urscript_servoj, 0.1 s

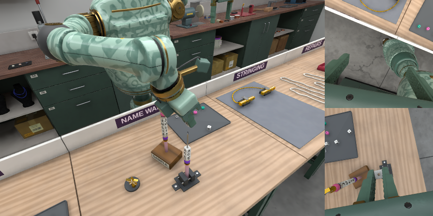R joints 101 34 -98 60 -88 90 -88, 612 -211 263, 5 42 -91, 99 -12 0, 15. L joints 22 133 0 130 162 -93 56, 283 350 395, 0 0 -100, 0 -100 0, 110. Torso joints 371. Base. Camera 858 -472 564, -65 48 -59, 63 78 -7
servoj([1.7693, 0.5981, -1.7076, 1.0421, -1.5439, 1.5751, -1.5272]) # right
rq_move(221) # right
servoj([0.3841, 2.3289, -0.0077, 2.2765, 2.8268, -1.6167, 0.9827]) # left
rq_move(0) # left
set_torso([0.371])
set_base([0.000, 0.000, 0.0000])

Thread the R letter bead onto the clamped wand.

servoj([1.7670, 0.6141, -1.7142, 0.9929, -1.5409, 1.5973, -1.5824]) # right
rq_move(230) # right
servoj([0.3846, 2.3284, -0.0087, 2.2762, 2.8266, -1.6174, 0.9823]) # left
set_base([0.000, 0.000, -0.0001])
